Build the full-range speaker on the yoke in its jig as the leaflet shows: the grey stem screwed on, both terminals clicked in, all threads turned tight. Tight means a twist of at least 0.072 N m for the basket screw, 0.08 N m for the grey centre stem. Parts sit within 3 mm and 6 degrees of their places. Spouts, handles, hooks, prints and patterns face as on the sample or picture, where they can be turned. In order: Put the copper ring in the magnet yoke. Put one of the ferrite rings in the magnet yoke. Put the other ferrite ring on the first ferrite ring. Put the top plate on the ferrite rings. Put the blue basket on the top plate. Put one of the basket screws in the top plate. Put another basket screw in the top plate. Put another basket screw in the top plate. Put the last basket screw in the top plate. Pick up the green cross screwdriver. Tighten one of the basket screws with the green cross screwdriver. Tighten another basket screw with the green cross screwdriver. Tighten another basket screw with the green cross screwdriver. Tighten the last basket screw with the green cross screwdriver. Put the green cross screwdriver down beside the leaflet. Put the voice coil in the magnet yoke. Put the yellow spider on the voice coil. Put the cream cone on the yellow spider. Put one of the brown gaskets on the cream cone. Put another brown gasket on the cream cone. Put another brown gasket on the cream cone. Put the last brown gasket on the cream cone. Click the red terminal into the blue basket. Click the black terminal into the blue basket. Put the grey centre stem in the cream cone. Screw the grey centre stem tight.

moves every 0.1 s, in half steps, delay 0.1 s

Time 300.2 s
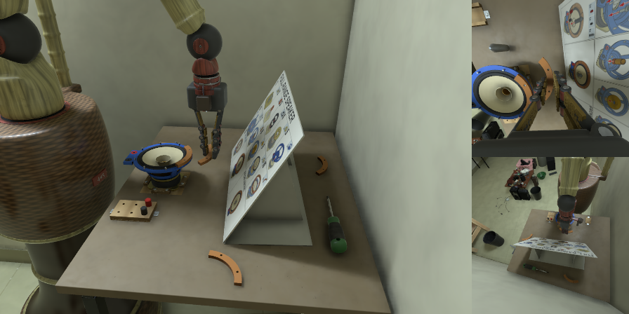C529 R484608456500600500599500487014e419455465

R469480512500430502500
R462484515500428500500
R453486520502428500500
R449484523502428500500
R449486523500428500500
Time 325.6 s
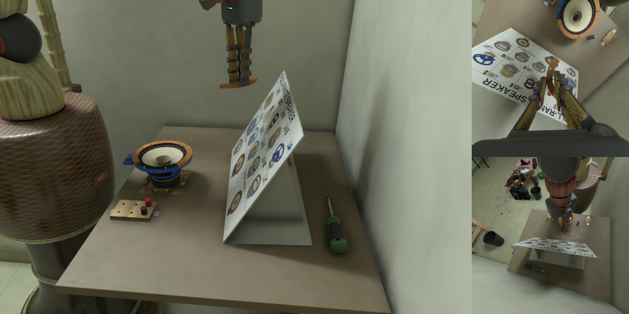C529 R501562450500600500453500588018e408444465

R388518466500538500500
R389518464500538502500
R389520464500538502500
R391522465500542502500
R394528468500550502500
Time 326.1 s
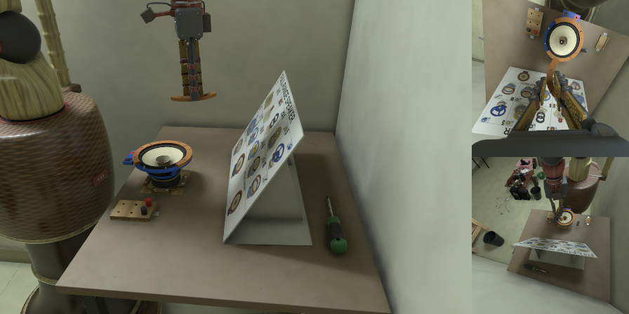C529 R473568442501600500486500599018e389439465

R400536469500552502500
R410556471500536502500
R425574476
R450594484
R475604491
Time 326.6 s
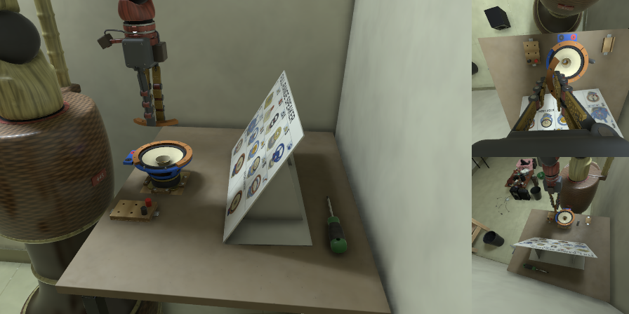C529 R453584435500600501511499599018e385440463

R491604496
R498594498
R498568500
R496542501
R498516502
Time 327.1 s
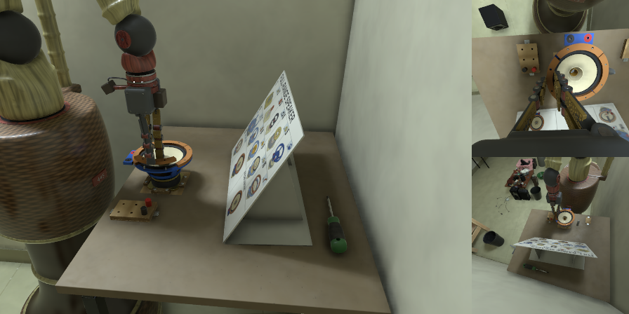C529 R452605435500600500511500599018e399448457

hold
hold
hold
hold
hold
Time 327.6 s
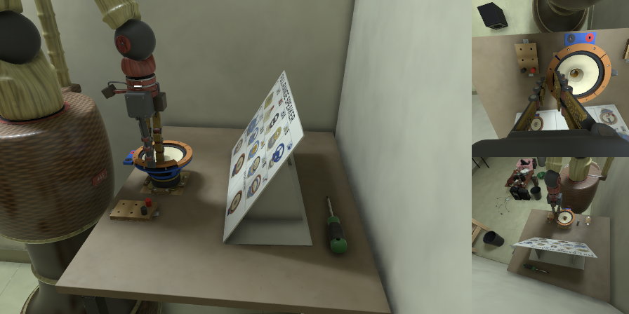C529 R452606435500600500511500599018e400448457

R500498498
hold
hold
hold
R496500499502504500500
R496502501502506500500
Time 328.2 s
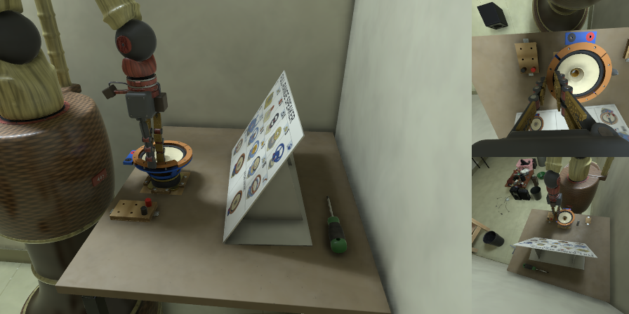C529 R452606435500600500512500599018e400449456

R496502499502504498500
R498500500
R496502499
R496506499
R498508500
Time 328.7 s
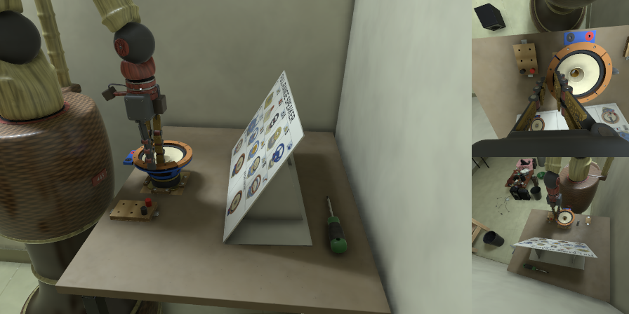C529 R452608435500600501513499599018e401449456

R498506500
R498502500
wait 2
R498498500500500500510
R498498500500500500508
hold
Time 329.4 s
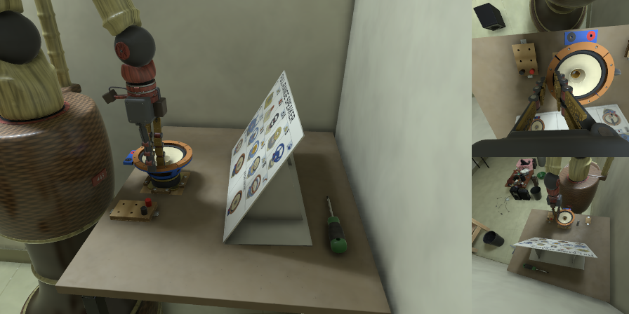C529 R452609435500600501513499599018e402450455

hold
hold
hold
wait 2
R498486500
R496474497500502500500
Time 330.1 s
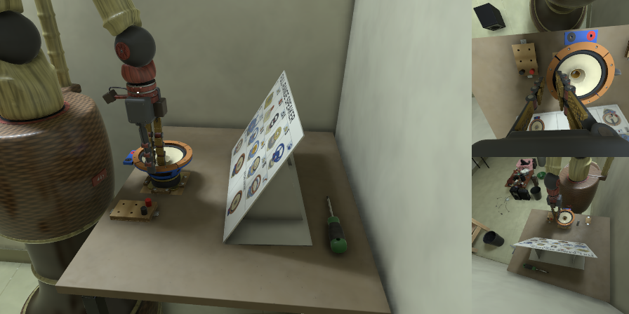C529 R452609435500600501513499599026e402450455

R496466491500518500500
R493468482500536500500
R492480480500560502500
R492492480500576502500
R492502478500586502500
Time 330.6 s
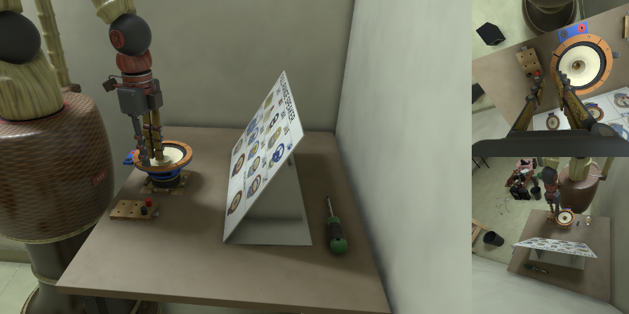C529 R450603431500600501549499587026e398447456

R493504474500588500500
R490506476500590500500
R490508478500588500500
R492516480498584500500
R495524483498574500500
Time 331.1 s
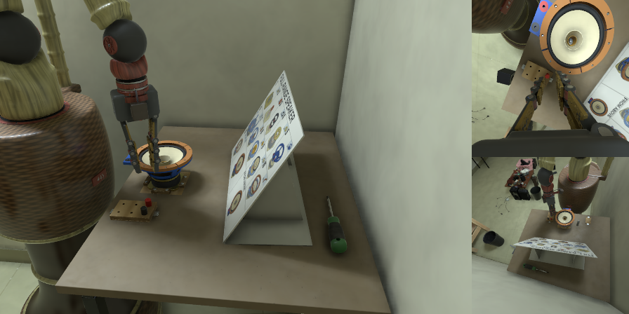C529 R449606426500600501596500528026e399448452

R494544487500546502500
R496560489500518500500
R495560493
R496540497
R496516499
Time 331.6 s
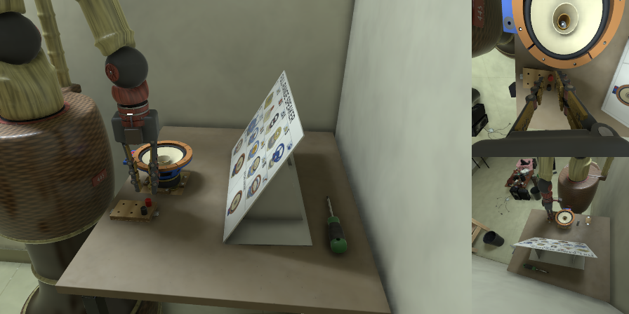C529 R449619423500600501600500508026e408456446

hold
R498498502
hold
hold
hold
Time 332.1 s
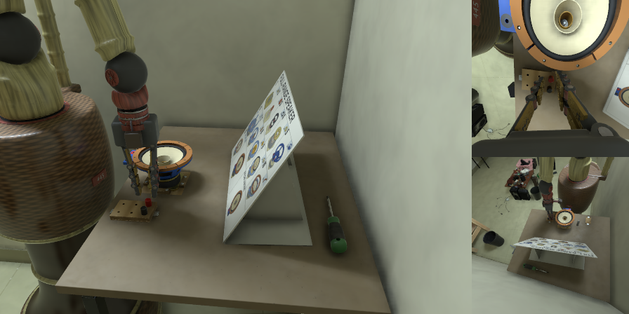C529 R448619423500600500600500508026e408456446

R500504500
R500514500500502500500
R500520500
R500520500
R500516500
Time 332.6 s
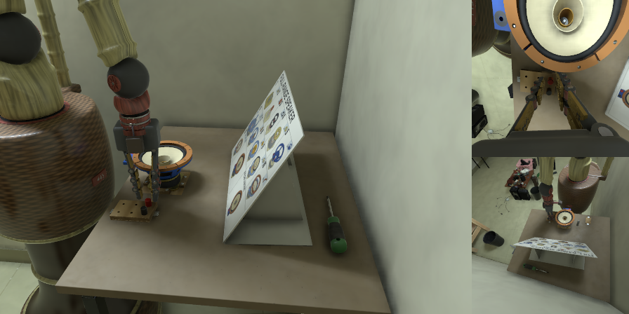C529 R449623423500600500600500508026e411459445

R498512500
hold
hold
hold
R498498502500500500481
hold
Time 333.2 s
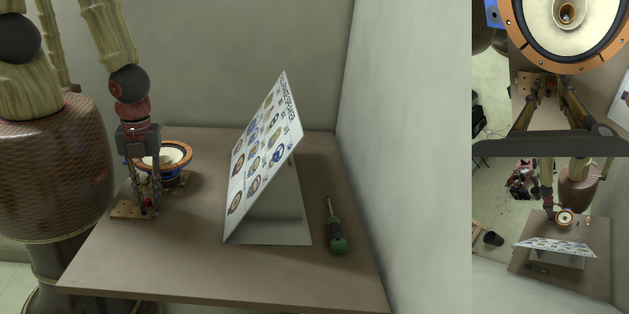C529 R449625423500600500600500507026e413460444

hold
R498496500
hold
hold
hold
hold
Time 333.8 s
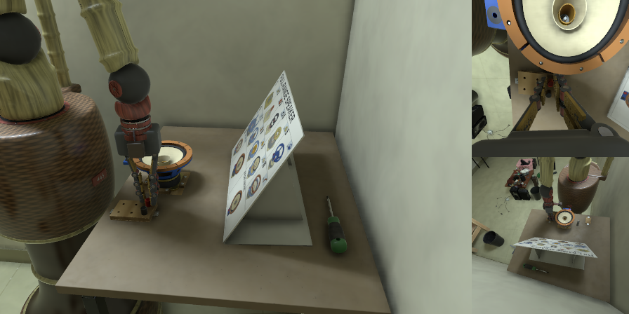C529 R449625423500600500600500507014e413460444

hold
hold
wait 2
R498490500
R498482500
R498474500
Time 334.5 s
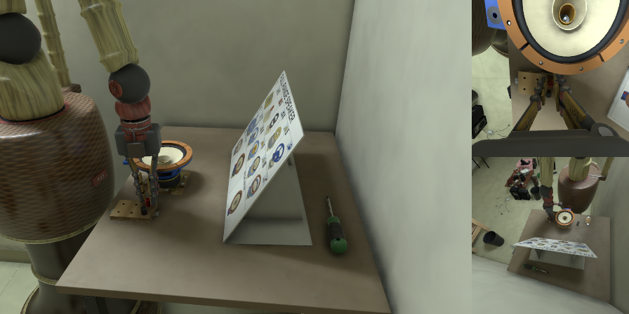C529 R449624423500600500600500507014e412459444

R498466502
R498446502
R497426504
R494412511
R490408519500498500500
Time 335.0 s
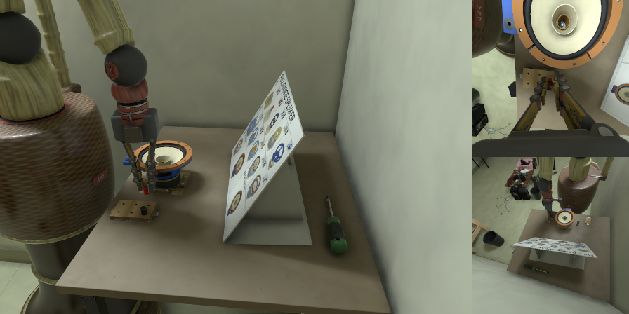C529 R448612424500600500600500507014e401450451

R488424522500486502500
R485448524502472502500
R487472526502454502500
R484484532502440500500
R478492541500432500500
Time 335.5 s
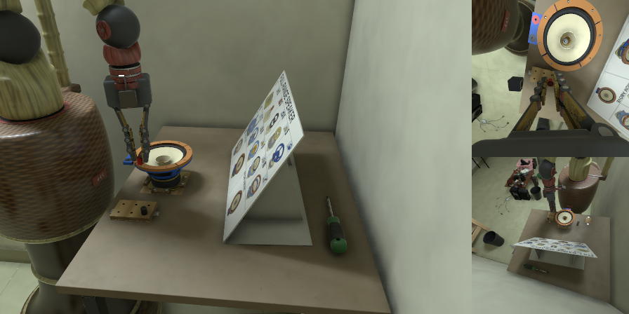C529 R446598430499600500595501531014e390444459

R473496548500432500500
R469500553500432500500
R471502554502432500500
R471502554502432500500
R472502552502432500500
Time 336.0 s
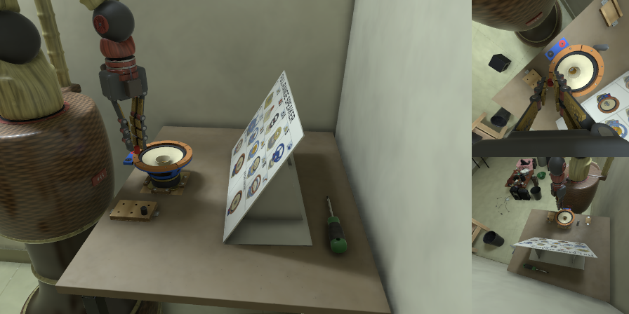C529 R439598442500600499561501579014e384442464

R472502550502432500500
R473502548502434500500
R478502541502434500500
R481504535500436500500
R482514531500454500500
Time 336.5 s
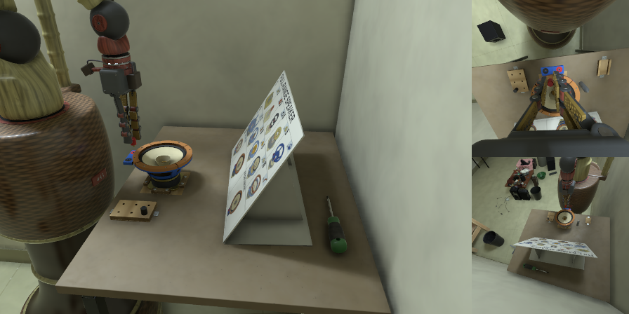C529 R433599454499600500506500600014e380441468

R482524529502476500500
R486530520502492500500
R495528507
R498516500
R498504498
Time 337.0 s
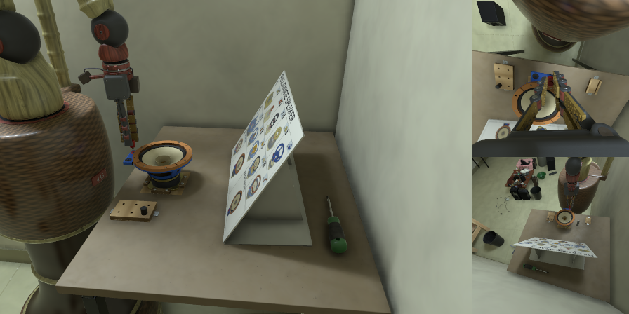C529 R431606460499600500490500599014e385444468

hold
hold
hold
hold
R498500498
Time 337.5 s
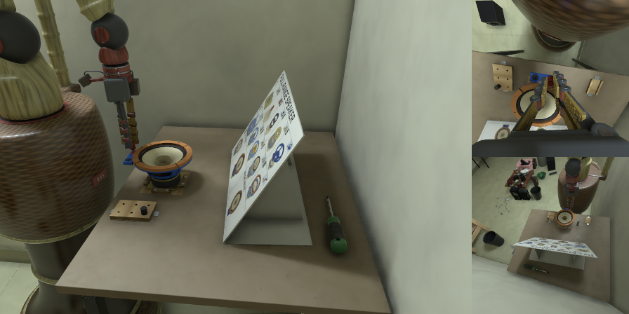C529 R430606460499600500490500599014e385444468

R498504498498500500500
R496508499
R498508500
R498508500
R496504497
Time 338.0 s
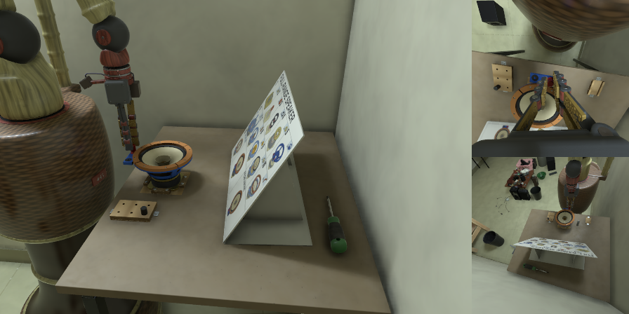C529 R431608460499600499490501599014e387445468

hold
hold
hold
hold
hold
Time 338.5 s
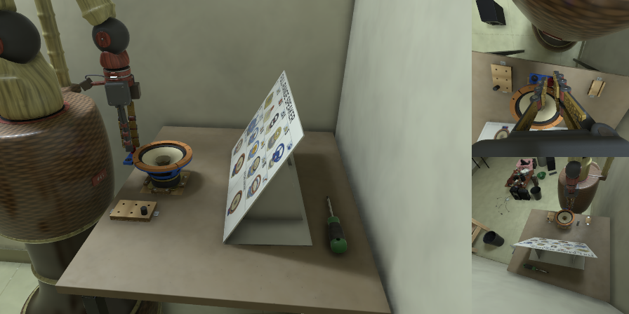C529 R430608459499600499490501599014e387445468

R496498497
hold
hold
R496504499
R498510500
R498510498
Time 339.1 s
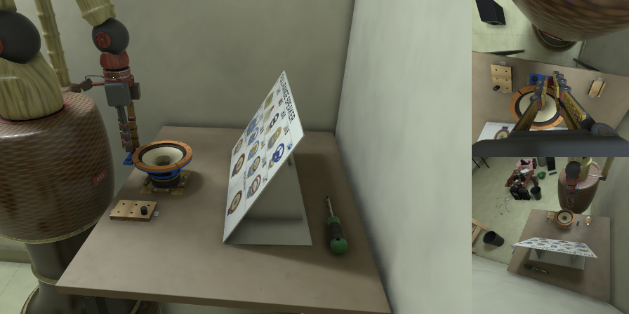C529 R430609459499600499490501599014e388445467

R500512498
hold
hold
hold
R500504498
R500500500
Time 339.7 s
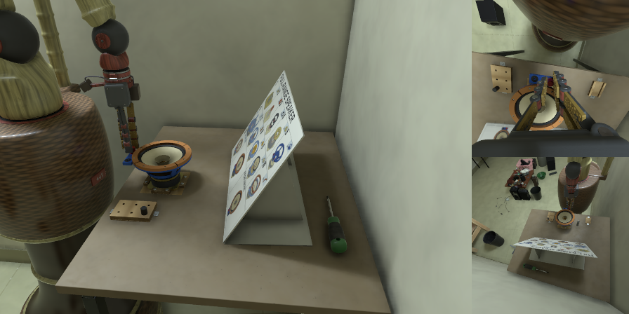C529 R430609459499600499490501599014e388445467

R498496500
R496494499
hold
hold
R496494499500500500510
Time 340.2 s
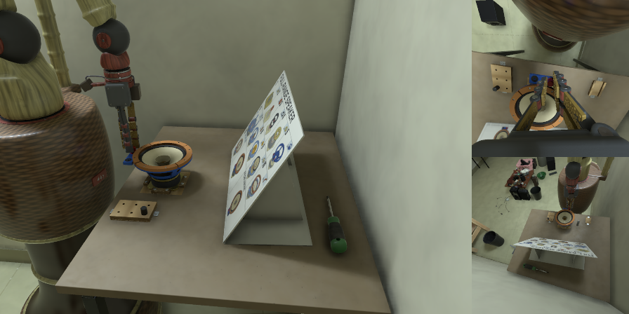C529 R431609459499600499490501599014e388445468

R496494499500500500508
hold
hold
hold
hold
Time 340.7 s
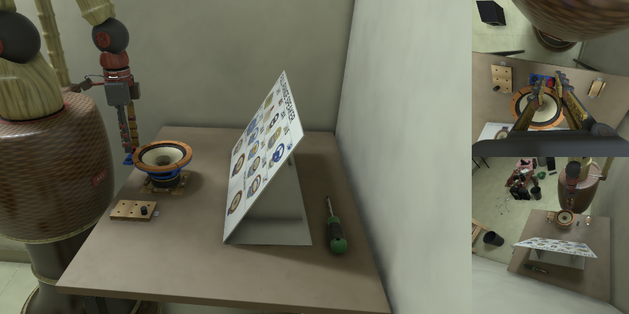C529 R430609459499600499490501599022e387445468

hold
hold
hold
R498486500
R498472498
R503460484
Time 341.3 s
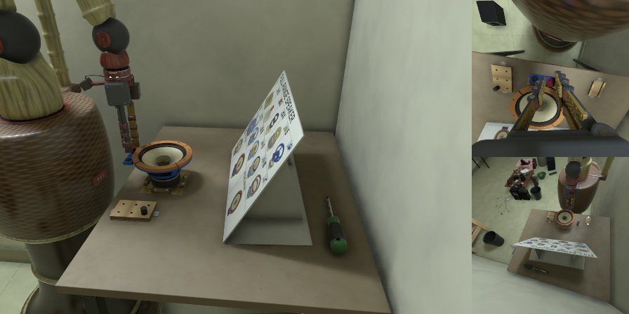C529 R430607459499600499490501599022e385444468

R508456467500504500503
R519472443500522500500
R527490422500542500500
R530508406500552500500
R533512400500550500500
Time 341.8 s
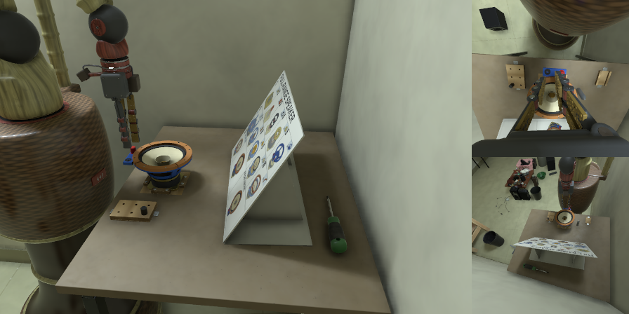C529 R435601447499600500509500600025e386443464

R532512398498548500500
R532512398498548498500
R531520404498550498500
R527532413498550500500
R521552435498534500500
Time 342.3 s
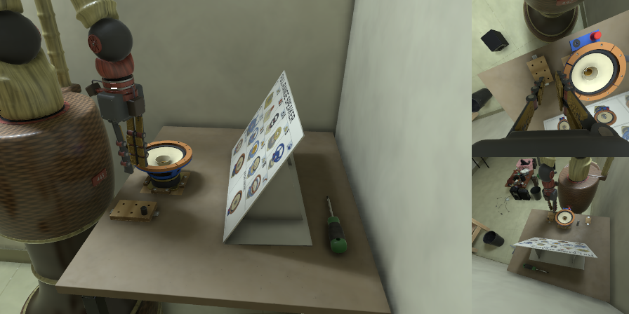C529 R444606422500600501549499587025e398449450

R514566458
R506560481
R501540494
R498518502
R497504504498500500500
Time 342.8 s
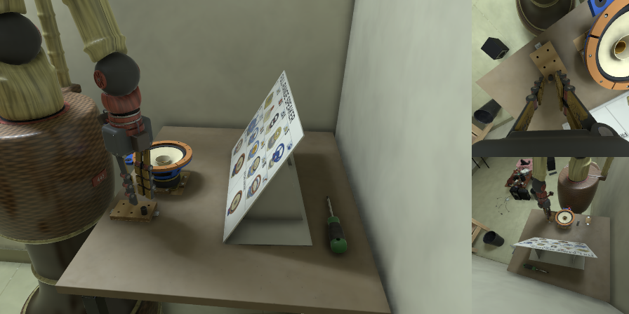C529 R447619414500600501558499581025e407457441

R498498502
hold
hold
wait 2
R500498502
hold
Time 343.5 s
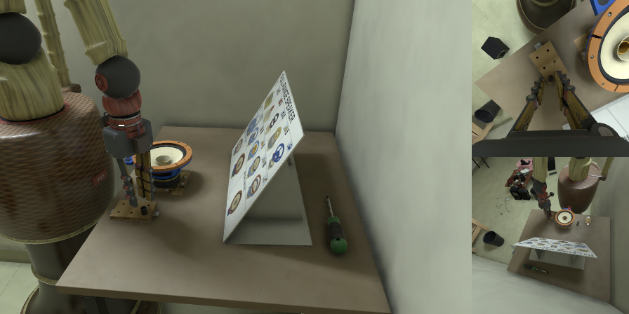C529 R447619415500600500558500581025e407457442

hold
R498496502
hold
hold
R498506502
R498516502
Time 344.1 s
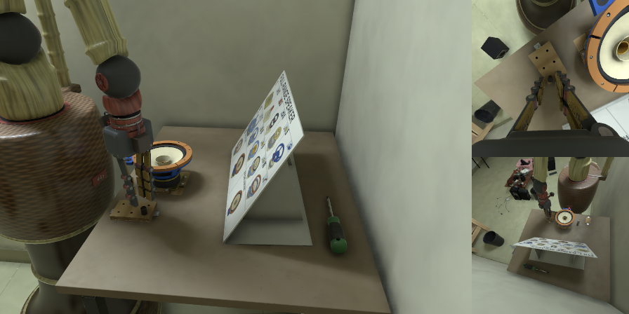C529 R447620415500600500558500581025e408457442

R496522501
R498520500
R498516500
R498512500
hold
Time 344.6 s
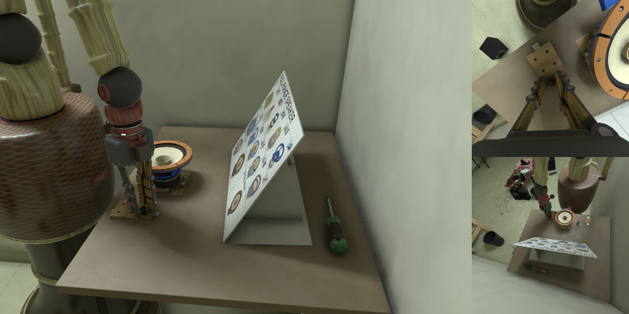C529 R446625415500600500558500581025e411460439

hold
hold
R500498502500500500482
hold
hold
R498496500
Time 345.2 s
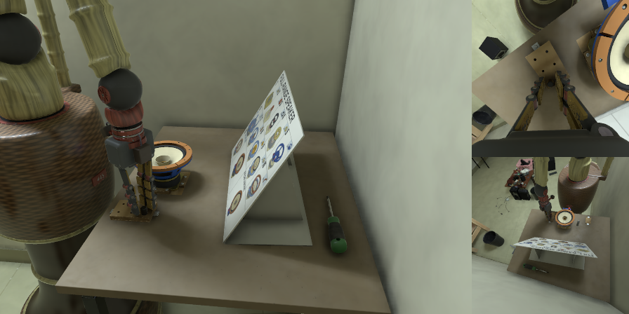C529 R447625415500600500558500581025e411461439

hold
hold
hold
hold
hold
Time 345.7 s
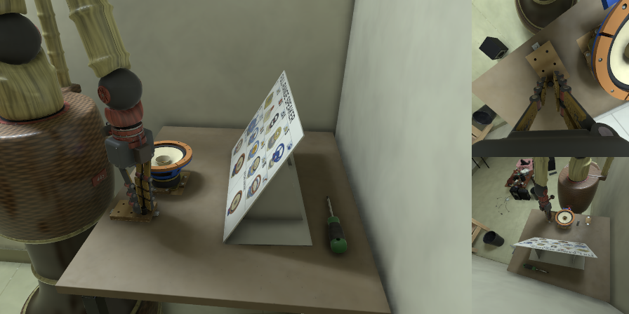C529 R446625415500600500558500581014e411461439

hold
hold
hold
R498490502
R498482502
R498474500
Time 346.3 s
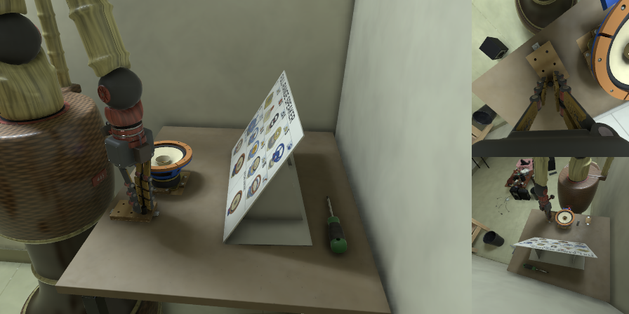C529 R446624415500600500558500581014e410460440

R498466502
R497448506
R494432511
R487426524
R481432535500496500500
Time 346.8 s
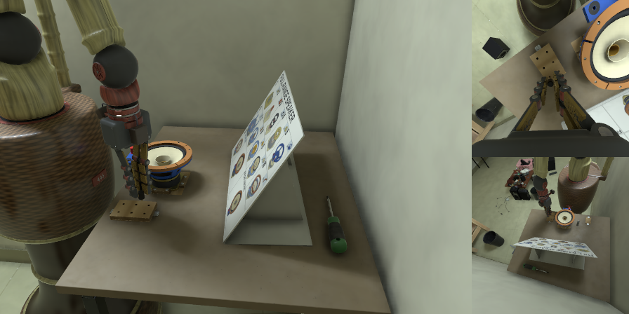C529 R445611417500600500558500581014e401451447

R478450541500476500500
R481466537502454502500
R480478539502440502500
R480482543500436502500
R474486552500434500500
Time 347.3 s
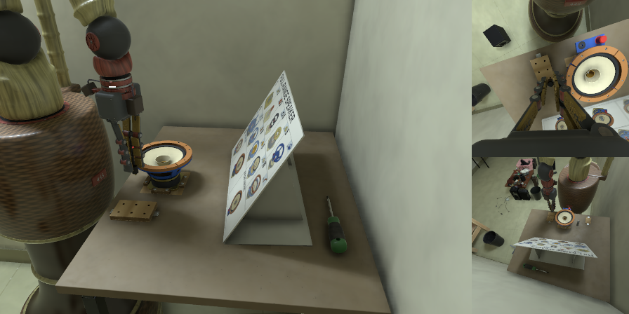C529 R440602427499600499524501597014e392445456

R469488557500434500500
R468490559502434500500
R471492556502434502500
R475494548502434502500
R478498543502438500500
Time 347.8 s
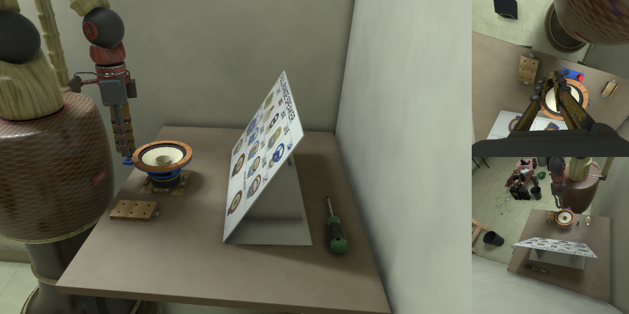C529 R433601441499600499466501594014e384442463

R476506542502458500500
R476516540500480500500
R485524528
R494526511
R498516500
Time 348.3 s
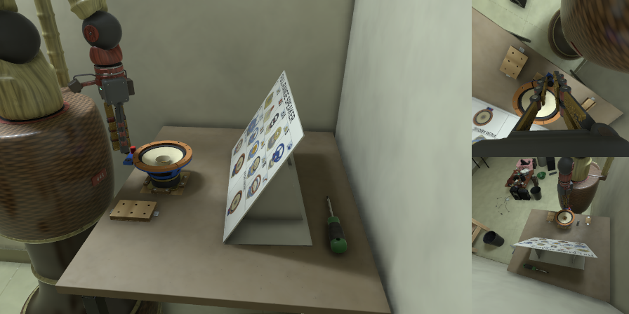C529 R430605449499600499448501585014e384443465

hold
hold
hold
hold
hold
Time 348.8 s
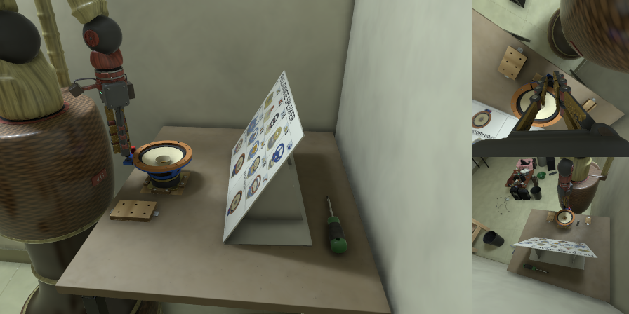C529 R429606449499600499448501586014e385444465

hold
R498498498
hold
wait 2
R498498498500498500500
R497500495
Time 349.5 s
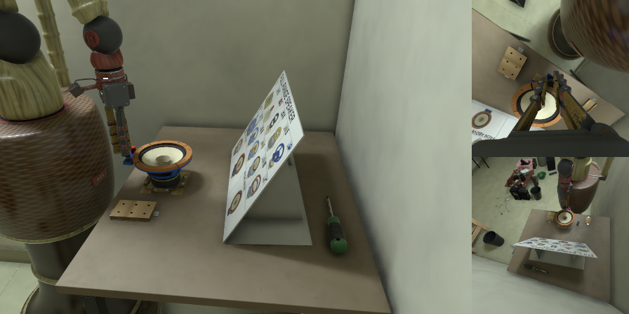C529 R430606449499600499448501585014e385444465

hold
R496502497
R498506500
R498512500
R500508500
